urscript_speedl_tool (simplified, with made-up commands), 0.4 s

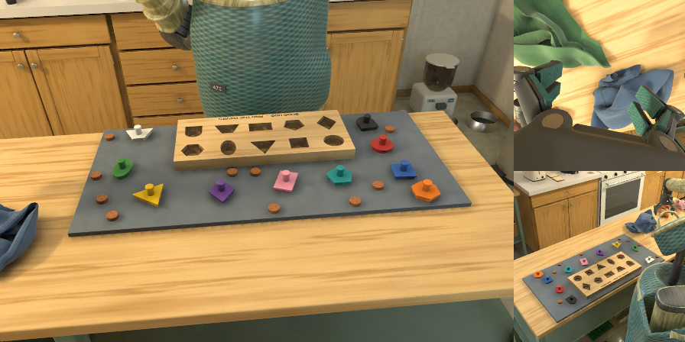R -666 485 761, 0 100 0, 86 0 -51, 112. Base. Camera 645, -1 60 80, 100 2 0

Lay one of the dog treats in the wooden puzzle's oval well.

speedl(in_tool([-0.001, -0.001, 0.001, 0.00, 0.00, 0.00]), a=5)
rq_move(0)
set_base([-0.009, 0.000, 0.045])
